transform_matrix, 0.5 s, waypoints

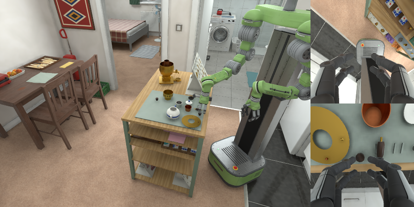R 483 -83 913, 0 0 -100, -67 -74 0, 27, tips 18 -22 146, 18 21 146, -18 20 146, -18 -20 146. L 237 135 933, 0 0 -100, 0 -100 0, 40, tips 18 28 146, 18 -28 146, -18 -28 146, -18 28 146. Base. Camera 1245 814 1794, -31 -75 -58, -92 39 -2
right matrix: 0.745 -0.667 0.003 0.483 -0.667 -0.745 0.000 -0.083 0.003 -0.002 -1.000 0.913; gripper: 0.027; thumb: 0.018 -0.022 0.146; index: 0.018 0.021 0.146; middle: -0.018 0.020 0.146; ring: -0.018 -0.020 0.146
left matrix: 1.000 0.000 -0.001 0.237 0.000 -1.000 -0.002 0.135 -0.001 0.002 -1.000 0.933; gripper: 0.040; thumb: 0.018 0.028 0.146; index: 0.018 -0.028 0.146; middle: -0.018 -0.028 0.146; ring: -0.018 0.028 0.146
base: 0.000 0.000 0.000

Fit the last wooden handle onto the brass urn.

right matrix: 0.745 -0.667 0.000 0.473 -0.667 -0.745 -0.002 -0.143 0.001 0.001 -1.000 0.918; gripper: 0.028; index: 0.018 0.022 0.147; middle: -0.018 0.022 0.147; ring: -0.018 -0.021 0.146
left matrix: 1.000 0.000 -0.001 0.238 0.000 -1.000 0.000 0.135 -0.001 0.000 -1.000 0.933; ring: -0.018 0.027 0.146
base: 0.001 0.000 -0.001
